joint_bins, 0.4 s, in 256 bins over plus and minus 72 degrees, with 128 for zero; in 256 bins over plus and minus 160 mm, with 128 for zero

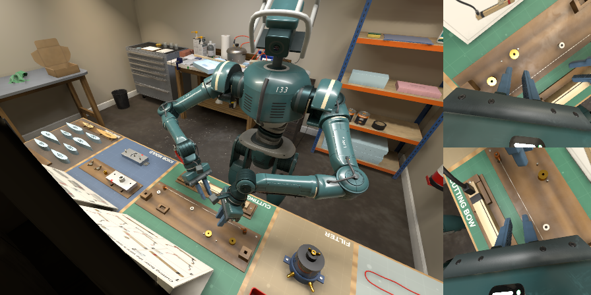R joints 48 47 -69 111 -109 58 -18, 425 -85 73, 15 53 -83, 96 -28 -1, 22. L joints 66 28 -83 95 -117 66 20, 498 27 82, 24 -29 -93, -75 -67 2, 22. Torso joints 489. Base. Camera 857 238 740, -68 -40 -62, -52 86 1

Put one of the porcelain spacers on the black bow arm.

128 138 134 116 134 126 127 51 128 99 125 108 122 137 146 51 128 128 128 128
